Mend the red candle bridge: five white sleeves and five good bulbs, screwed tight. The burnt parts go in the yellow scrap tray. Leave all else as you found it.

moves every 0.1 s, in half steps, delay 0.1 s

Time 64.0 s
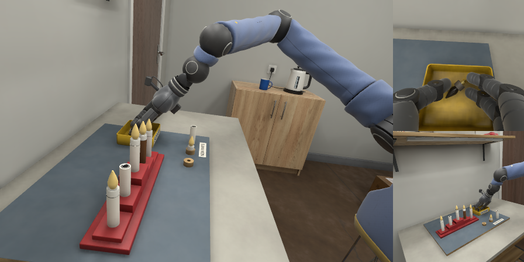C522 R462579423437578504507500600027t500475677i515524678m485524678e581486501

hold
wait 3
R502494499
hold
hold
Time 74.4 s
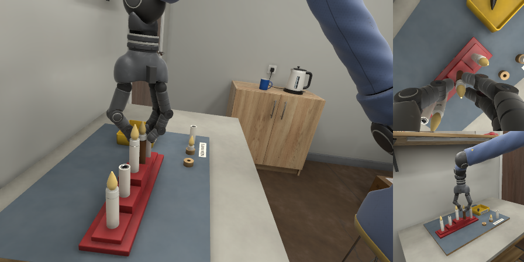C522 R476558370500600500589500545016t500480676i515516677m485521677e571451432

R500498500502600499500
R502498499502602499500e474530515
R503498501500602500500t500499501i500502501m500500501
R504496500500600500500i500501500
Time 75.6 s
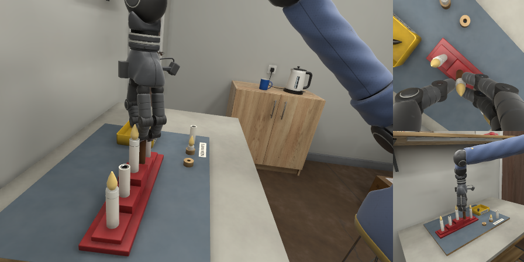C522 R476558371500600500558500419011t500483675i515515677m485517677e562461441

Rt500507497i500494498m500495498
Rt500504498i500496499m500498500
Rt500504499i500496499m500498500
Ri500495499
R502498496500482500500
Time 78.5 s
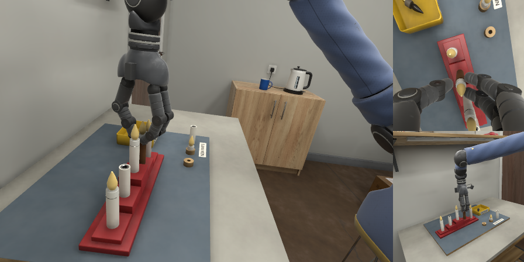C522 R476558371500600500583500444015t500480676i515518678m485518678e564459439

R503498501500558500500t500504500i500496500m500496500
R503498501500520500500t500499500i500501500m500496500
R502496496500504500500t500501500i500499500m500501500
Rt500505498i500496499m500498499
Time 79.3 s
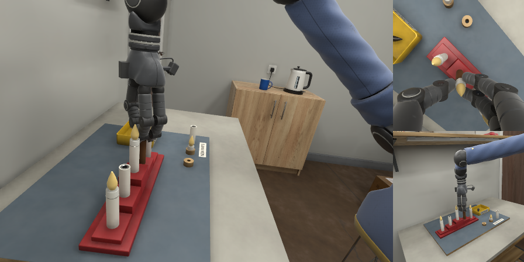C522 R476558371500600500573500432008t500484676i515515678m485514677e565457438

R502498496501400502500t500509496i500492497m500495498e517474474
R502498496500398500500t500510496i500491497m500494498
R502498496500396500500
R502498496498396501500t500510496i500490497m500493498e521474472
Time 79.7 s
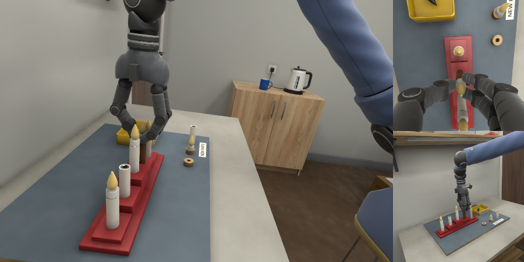C522 R476558370500600500600500502007t500485676i515515678m485513677e570451432

R502498496499394503500m500494498
R505498497501394502500
R505498497500394500500
R503498498498406501500t500506498i500494498m500496499
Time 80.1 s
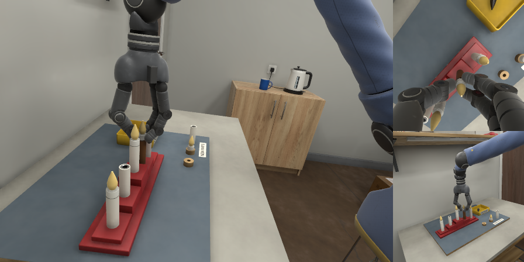C522 R476558369500600501567499574006t500485676i515515678m485513677e576444424

R504498500498442501500t500501500i500499500m500499500
R503498501500492500500t500499500i500502500m500502500e486512512
R500498500500546500500t500498499i500503500m500503500e471528530
R497498499500580500500t500497499i500504500m500504500
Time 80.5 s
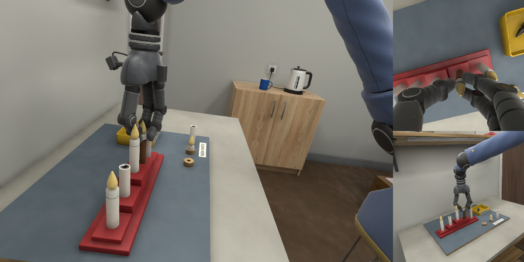C522 R476558369500600500544500590009t500483677i515516678m485514677e575445426

R499498498501588502500t500496500i500505500m500506500
R501498497501584502500t500496500m500506500e478524517
R502498499500584500500
R502496499499590498500e476526514
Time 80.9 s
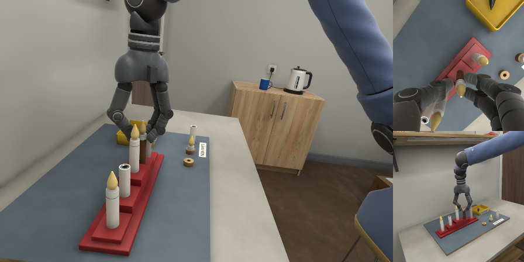C522 R476558370499600500590501544019t500479676i515521678m485520677e571450432

R502496499500598500500m500500501
R502498499502604499500
R503498501502604499500t500501501i500498500
R503498501500602500500t500504501i500494500m500494500e474532519
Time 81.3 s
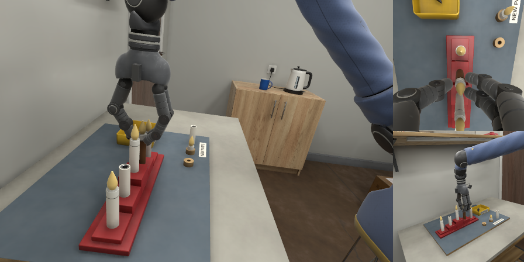C522 R476558370499600500598501480021t500478676i515521678m485521678e567455436

R504496500500598500500
R504496500499580498500t500506500i500494500m500494500
R502498499500540500500t500506500i500494500m500494500
Rt500501500i500499500m500494500
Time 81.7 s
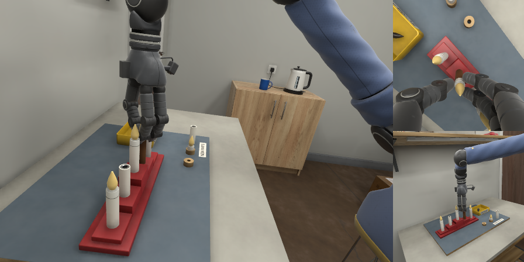C522 R476558371500600500558500419010t500483677i515516679m485515678e563461441

Rt500502499i500498499m500499499
Rt500507497i500495498m500497498
Rt500512495i500492497m500495497
R503498498500494500500t500510496e501494490
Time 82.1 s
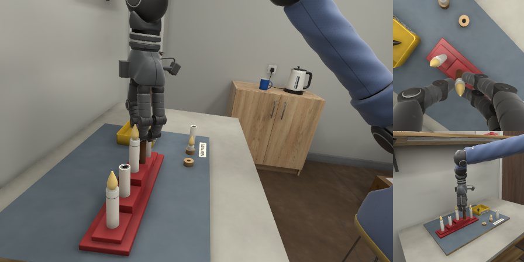C522 R476558371499600500557500418008t500484677i515515679m485513678e563461441

R502498496500460500500e513478479
R502496496500422500500i500492497
R502496496500404500500t500510496i500491497m500495498
R502498496500400500500t500511496m500494498e517474474
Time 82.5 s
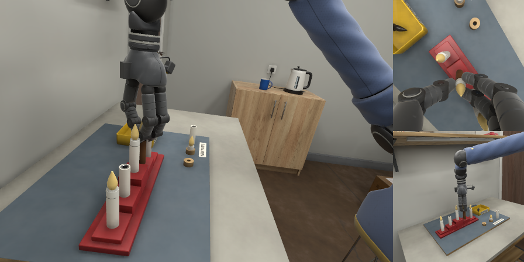C522 R476558370500600500585500447007t500484677i515515678m485513678e567456436

R502498496501398502500t500512495i500489496m500493498
R502498496501396502500
R503498498498396501500e522474474
R503498498498394501500
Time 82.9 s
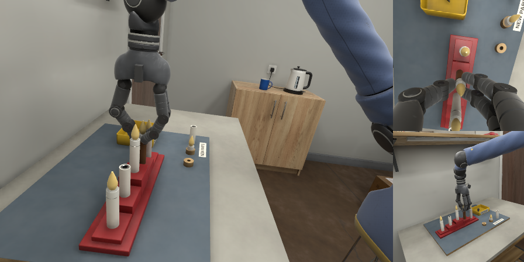C522 R476558370500600500597500522006t500485676i515515678m485512678e572448430

R504498500501394502500
R506498499501390502500
R504498500498404501500t500507497i500494497m500496498
R503498501498444501500t500501500i500499500m500499500
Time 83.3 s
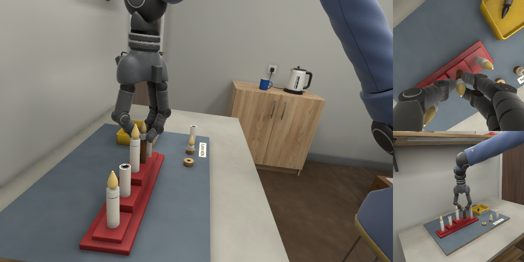C522 R476558369500600501551500586006t500485676i515515678m485512678e578442423

R502498499500492500500t500499500i500501500m500501500e486514512
R499498498500546500500t500498500i500503500m500503500e470530529
R497500499500582500500t500497500i500504500m500504500
R499498498500598500500t500495500i500506500m500507500
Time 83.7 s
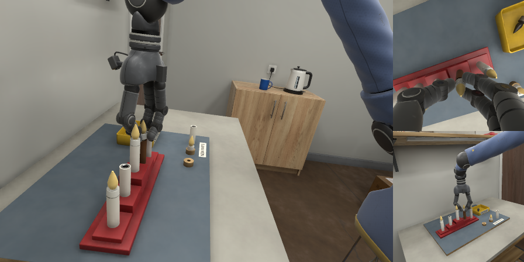C522 R476558370500600500557500582011t500482677i515517678m485514678e575446428

R499496498500608500500i500504500m500507500e460542535
R500498500502606499500
R500498500502604499500m500502500
R502496499502602499500
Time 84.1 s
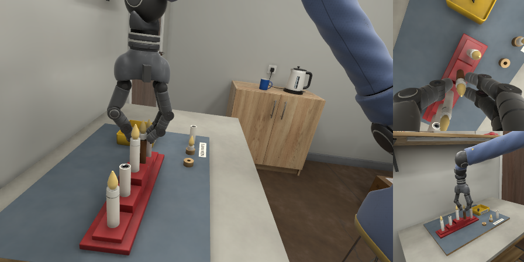C522 R476558370500600500599500515021t500478677i515521678m485521678e568454435

R503496501500602500500
R503498501500602500500t500506500i500494500m500496501
R504498500502600499500e477530513
R504496500502588499500t500506500i500494500m500495500
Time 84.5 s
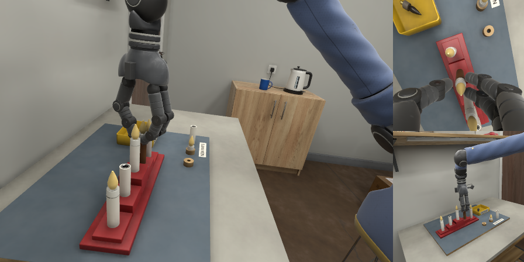C522 R476558371499600500581500442016t500480677i515519679m485520678e563461440

R503498498500552500500t500506499i500500499m500494499
R502498499500518500500t500501499m500494499
Rm500494500
Rm500495500
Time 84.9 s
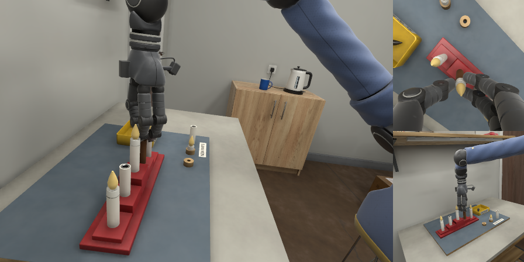C522 R476558371500600500557500418010t500483677i515518678m485514678e562462442

Rm500495500
R503498498500498500500t500502499m500499499
R502498496500472500500t500506498i500497499m500496498e510484485
R501498497500432500500t500510496i500494498m500493497
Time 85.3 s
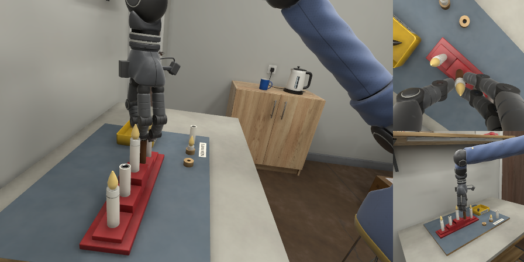C522 R476558371500600500560500420009t500483677i515518678m485511678e563461441

R501496495500408500500t500507497i500495498m500495498e519472473
R501496495500400500500t500508497i500495498m500495498
R501496495501398502500t500508497i500494498m500494497
R502496496499396503500t500510496i500493498m500493497
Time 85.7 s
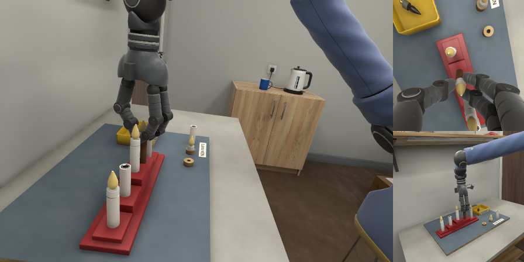C522 R476558370500600500597500477006t500484676i515517677m485510678e567454435

R504496495498396501500i500492497e522472474
R505496497500396500500
R504496495501394502500t500510496m500493497
R505496497499392503500
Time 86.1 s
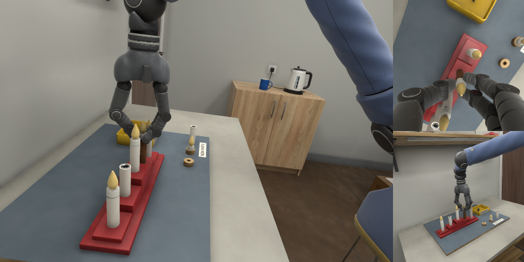C522 R476558370500600500584500554005t500485676i515517677m485509677e573447428

R505496497498396501500t500507497i500494498m500495498
R503496498500430500500t500502499i500498499m500498499
Rt500499500i500501500m500501500e492506502
R500496500500532500500t500498500i500502500m500502500
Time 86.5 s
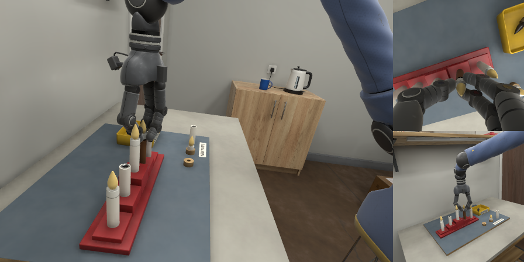C522 R477558369500600501537499593007t500484676i515518677m485510677e576444425

R498498501500578500500t500497500i500503500m500503500
R498498501500592500500t500496500i500504500m500504500
R500496500500588500500m500504500e479526519
R502498499500584500500i500499500
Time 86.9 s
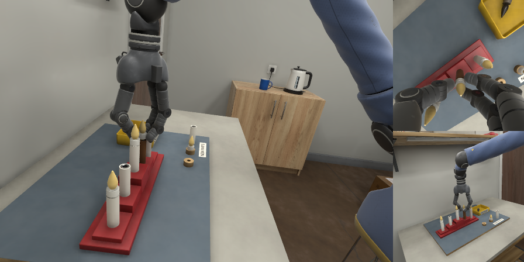C522 R476558370500600500580500560014t500480676i515521677m485514678e571450432

R502496499500588500500m500502500
R501498502502598499500m500505500
R501498502502602499500t500499500i500500501e472532516
R503498501500604500500m500504500
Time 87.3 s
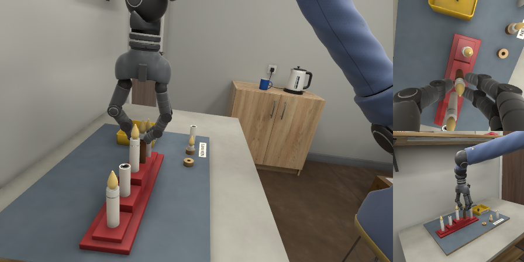C522 R476558370500600500600500494017t500479676i515520677m485518678e567456437

R504496500500602500500t500501500m500499500e478530517
R505498501502598499500t500504499i500497499m500496499
R503496501502586499500t500501500i500498499m500499500
R502498499500550500500i500499500
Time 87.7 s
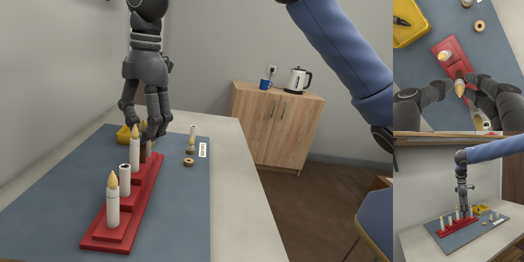C522 R476558371499600500574501433017t500480676i515520678m485518677e564460440

hold
Rm500501501
hold
Rt500504500i500495500m500496500
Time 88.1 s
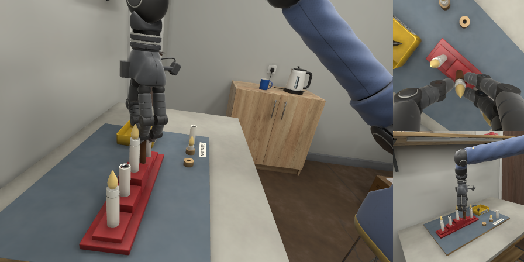C522 R476558371499600500557501418016t500480676i515519678m485519678e562462442

R502496499m500495500e501492490
Ri500495500m500495500e506488487
R503496498500500500500t500498500i500495500m500495500
Rt500502499i500498499m500498499
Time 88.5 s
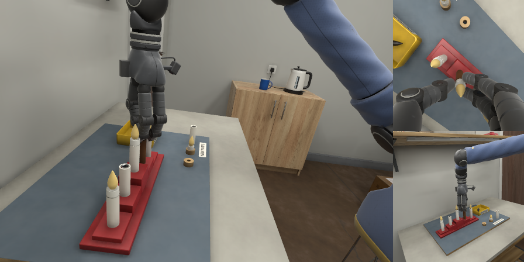C522 R476558371499600500558501418010t500482677i515515678m485515678e564460440

Rt500508497i500496498m500496498
R502498499500488500500t500512496i500495497m500494497
R501498497500448500500t500510496i500494497
R501498495500414500500m500493497e510480478
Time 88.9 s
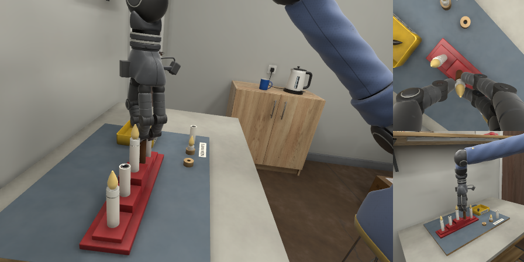C522 R476558371500600500565500424007t500484676i515514678m485514678e564459440

R500496493501402502500t500510496i500493498
R500496493501400502500m500492497
R501498495500396500500e518474471
R503498494500394500500i500493497
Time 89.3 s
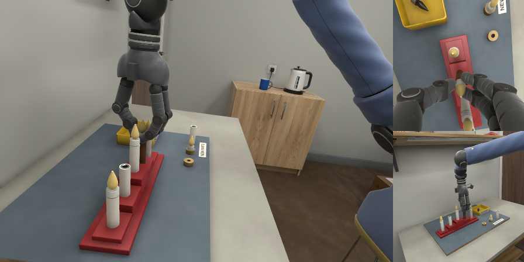C522 R476558371500600500598500479007t500484676i515513678m485514678e567454435

R504498495500394500500
R504498495498396501500
R504498495498394501500
R505498497499390503500m500493497e526472464
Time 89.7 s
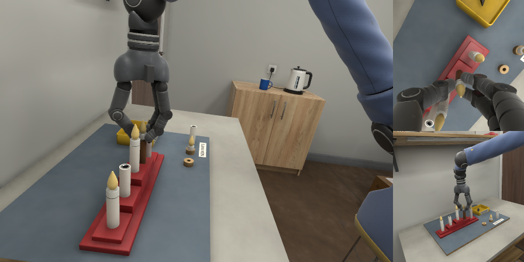C522 R476558370500600500577500564006t500484676i515513677m485514678e574446427

R505498497501416502500t500505498i500497499m500497499
R503498498500456500500t500499500i500501500m500501500e500500493
R500498500498508501500t500498500i500502500m500502500e477522525
R498498501498560501500t500497500i500503500m500503500e468532537
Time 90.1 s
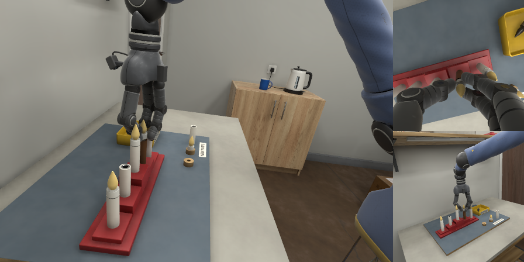C522 R476557369500600500537500593008t500483676i515514677m485515678e576444426

R500498500500586500500t500496500i500504500m500504500
R501498497500588500500e475526517
R501498497502584499500t500499500i500502500
R503496501502586499500
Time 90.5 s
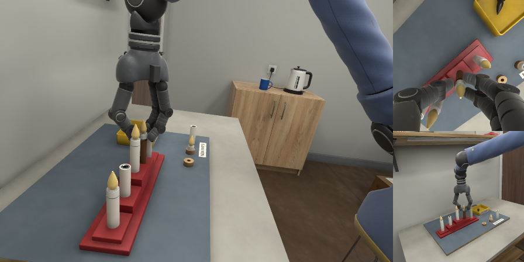C522 R476558370500600500584500555016t500479676i515518677m485519678e571450431

R503496501500594500500t500499500i500502500m500501500e476528523
R501498502500600500500m500502500
R503498501500602500500i500502500
R503498501500602500500t500499500m500501500
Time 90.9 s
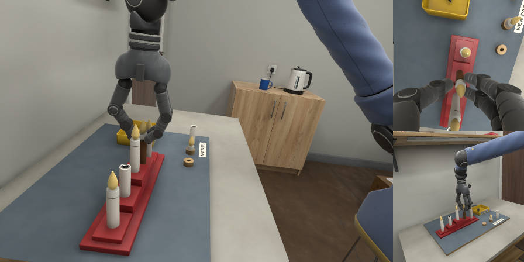C522 R476558370500600500599500485018t500479676i515519677m485520678e567456438

R503496501502602499500t500502500i500498500m500497500e476530514
R504498500501598497500t500501501i500499501m500498501
R503496498500568500500t500502500i500498500m500498500
R503498501500528500500t500500501i500500501m500501500
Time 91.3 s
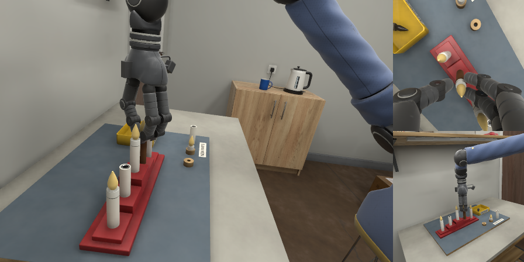C522 R476558371500600500563500422017t500479676i515519678m485519678e563461442

Rm500500499
hold
Rt500502500i500497500m500499500
R502498496t500506500i500494500m500496501e501496490
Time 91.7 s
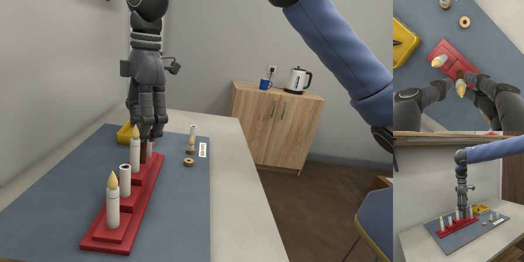C522 R476558371500600500558500419017t500479677i515519679m485519678e563462442

R504496495i500494500e505488485
Rt500506499i500497499m500495500e503492489
Rt500501499i500500499m500494499
R502498499m500497499
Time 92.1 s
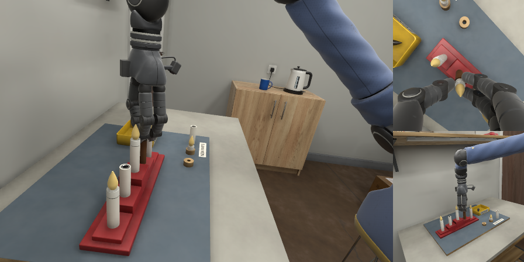C522 R477557371500600500558500419009t500483678i515515679m485515679e564459440

Rt500506498i500495499m500497499
R501498497500470500500t500511497i500491498m500495498
R501498497500430500500t500511496i500491497m500494497
R500498496501406502500m500493497e514478476
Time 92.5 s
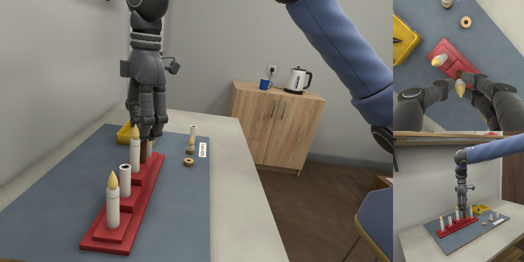C522 R476558371500600500571500430007t500484677i515514678m485514678e565458439

R501498495501400502500t500511495i500491496m500492497
R501498495500396500500t500512495i500489496m500491497
R501498495500396500500e518474471
R502498496501396502500
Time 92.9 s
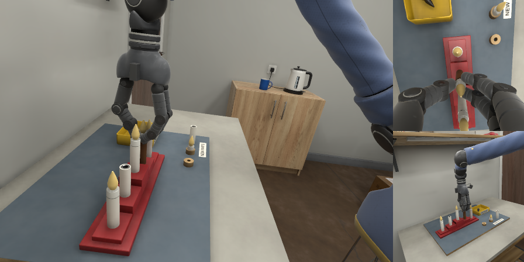C522 R476558370500600500600500500006t500485677i515514678m485513678e570451432

R502498496499394503500
R502498496498392501500e523476468
R503498498500392500500
R503494498500408500500
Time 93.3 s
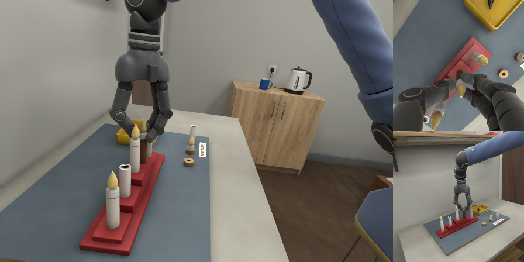C522 R476557370500600500568500573006t500485677i515514678m485513678e576444425

R502492499498450501500e503494494
R502490499499484503500e495504507
hold
hold
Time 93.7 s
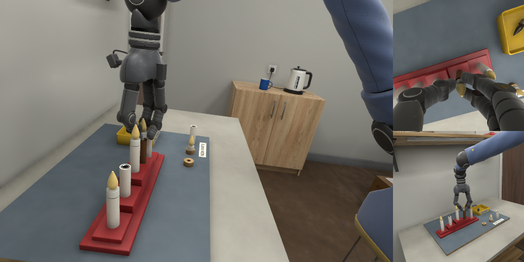C522 R476557370500600500541500591006t500485677i515514678m485513678e577443424

hold
hold
R502468499e493506504
R501438495e491508508
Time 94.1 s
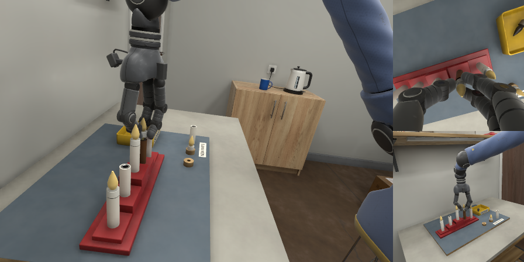C522 R476556370500600500541500591006t500485677i515514678m485513678e578443425

R502418480500506500500e487508494
R499412459502512499500e488506463
R499428429502518499500
R499452406502524499500
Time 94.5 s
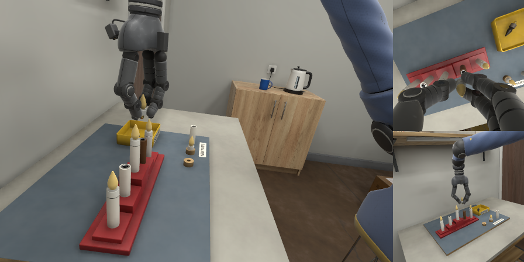C522 R476538364499600500546501589006t500485677i515514678m485513678e576443419

R499480394502528499500
R497504398500528500500
R498524425500522500500
R500534461500512500500
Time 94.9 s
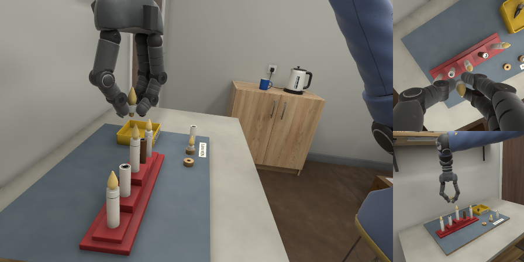C522 R475535344500600500561500579006t500485677i515514678m485513678e573446406

R504522486
R502506496
hold
hold
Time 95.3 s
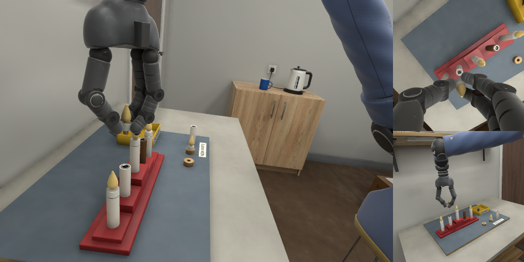C522 R475540340500600500566500575006t500485677i515514678m485513678e570449405

hold
hold
hold
R503498498
hold
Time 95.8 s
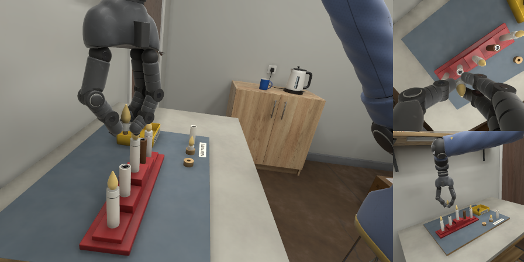C522 R475540339500600500565500576006t500485677i515514678m485513678e570449405

hold
R502518499
R503538501
R503550501
R503552498
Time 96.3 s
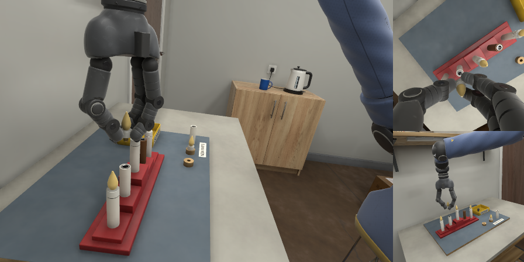C522 R475545340500600500565500576006t500485677i515514678m485513678e568451407

R502544496
R501534497
R502524499
R502518499
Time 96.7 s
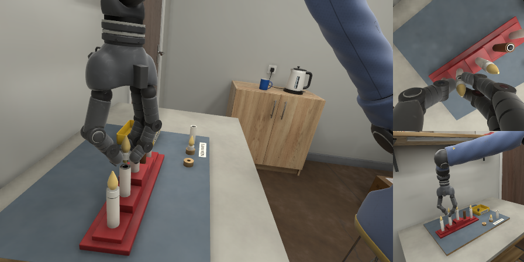C522 R475555340500600500565500576006t500485677i515514678m485513678e564455410

R503508498
hold
hold
R502500499500544500500
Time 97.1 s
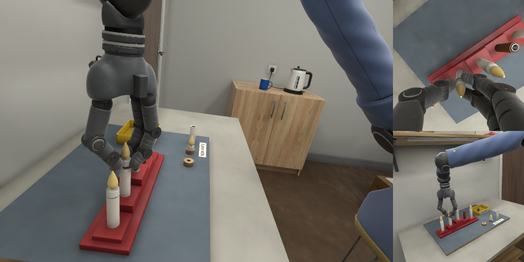C522 R475558340500600500565500576006t500485677i515513678m485513678e563456411

R500500500500590500500
R500500500500602500500
R501500502500602500500e473532513
R503500501500602500500
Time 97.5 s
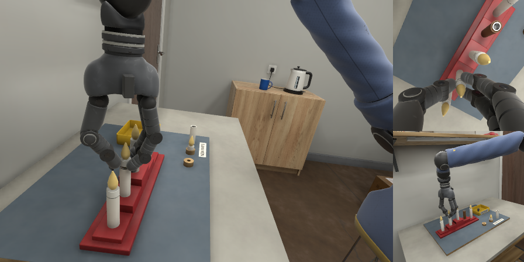C522 R475558340500600500597500523006t500485677i515513678m485513678e557462416

R503498501500600500500
R503500501499600498500
R504498500499598498500e479530507
R503498498500596500500
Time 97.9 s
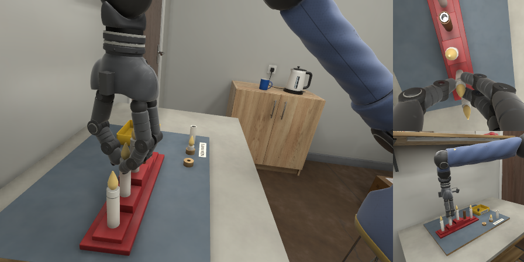C522 R475558341500600500586500449006t500485677i515513678m485513678e553469419

R503498498502596499500e490514499
R503498498502592499500t500510496i500492497m500492497e497504495
R505498497500564500500t500504499i500496499m500497499e500500496
R503498498500530500500t500499500i500501500m500501500
